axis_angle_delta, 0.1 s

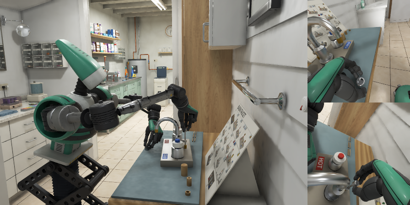R 621 2 143, 0 3 -100, 41 91 3, 11, tips 15 33 125, 24 60 125, 6 58 125, -10 43 56, -22 42 51. L 421 48 34, -31 -27 -91, -59 81 -4, 32, tips 15 -23 124, 23 -70 126, 6 -70 125, -10 -40 66, -21 -39 59. Base. Camera 713 -1161 470, -20 96 -17, 98 20 -2

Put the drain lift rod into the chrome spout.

right position: 0.0 -0.1 1.3; rotation: 0.21 0.78 -0.59 0.4; gripper: 1.6; thumb: 0.0 -0.3 0.0; index: 0.0 0.3 0.0; middle: 0.0 0.4 0.0; ring: 0.0 0.0 0.0; little: 0.1 0.0 0.0
left position: 0.0 0.0 -0.5; rotation: 0.34 -0.90 0.26 0.1; gripper: 2.4; thumb: 0.0 -0.4 0.0; index: 0.0 0.6 0.0; middle: 0.0 0.5 0.0; ring: 0.0 0.0 0.0; little: 0.0 0.0 0.0
base: 0.0 0.0 0.0
